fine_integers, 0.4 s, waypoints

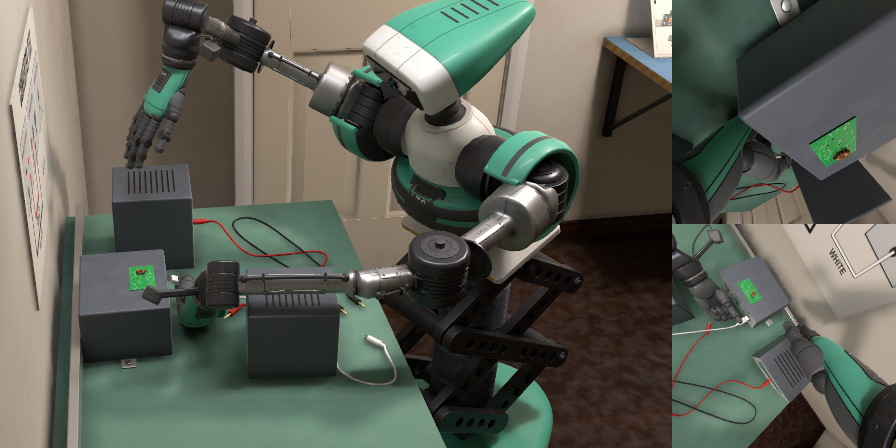R 550 -212 1025, -42 4 -91, 90 -10 -42, 30, tips 55 104 74, 27 143 97, 5 153 102, -18 145 97, -40 123 85. L 646 -88 827, -29 -96 -4, -8 -2 100, 0, tips 11 -38 123, 16 -54 125, 6 -45 63, -10 -43 56, -22 -42 50. Base. Camera 1312 1096 1710, -57 -66 -49, -78 63 5
54960,-21214,102506,-20720,-18648,4151,2954,5548,10365,7419,2681,14339,9691,470,15299,10224,-1776,14507,9732,-3992,12287,8511,64565,-8811,82670,15907,-2897,-1727,0,1066,-3801,12309,1623,-5444,12533,641,-4483,6254,-1010,-4296,5575,-2211,-4198,5046,0,0,0

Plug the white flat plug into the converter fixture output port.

54947,-21146,102534,-20648,-18677,4192,2933,5600,10367,7474,2699,14232,9792,481,15242,10286,-1735,14429,9822,-3996,12285,8514,63666,-8290,82712,15978,-2689,-1953,0,2041,-6286,11268,2210,-2827,11171,634,-4502,6317,-1041,-4234,5601,-2159,-4160,5083,11,-8,1
